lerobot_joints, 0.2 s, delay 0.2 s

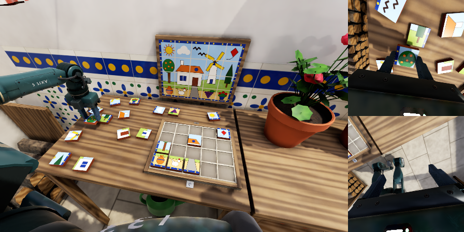R joints -9 117 32 129 -56 89 -132, 303 -286 1082, 0 0 -100, 0 -100 0, 110. L joints 81 78 -91 79 -90 79 14, 426 549 861, 0 1 -100, 23 -97 -1, 51. Torso joints 361. Base. Head 22 41. Camera 107 31 1297, 70 28 -66, 37 -93 0
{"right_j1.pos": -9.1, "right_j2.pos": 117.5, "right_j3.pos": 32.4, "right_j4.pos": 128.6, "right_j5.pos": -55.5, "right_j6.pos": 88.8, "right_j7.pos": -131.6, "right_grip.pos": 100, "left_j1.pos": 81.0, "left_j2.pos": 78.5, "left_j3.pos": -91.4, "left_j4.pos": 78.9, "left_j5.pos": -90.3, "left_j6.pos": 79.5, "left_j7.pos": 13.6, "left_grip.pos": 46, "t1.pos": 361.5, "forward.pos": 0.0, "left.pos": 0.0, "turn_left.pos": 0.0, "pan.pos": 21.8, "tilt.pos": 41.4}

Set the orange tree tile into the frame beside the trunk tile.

{"right_j1.pos": -9.1, "right_j2.pos": 117.4, "right_j3.pos": 32.4, "right_j4.pos": 128.7, "right_j5.pos": -55.6, "right_j6.pos": 88.7, "right_j7.pos": -131.6, "right_grip.pos": 100, "left_j1.pos": 82.2, "left_j2.pos": 73.2, "left_j3.pos": -90.9, "left_j4.pos": 94.0, "left_j5.pos": -93.3, "left_j6.pos": 81.6, "left_j7.pos": 33.4, "left_grip.pos": 39, "t1.pos": 361.9, "forward.pos": -0.2, "left.pos": 0.1, "turn_left.pos": 0.0, "pan.pos": 21.8, "tilt.pos": 41.4}
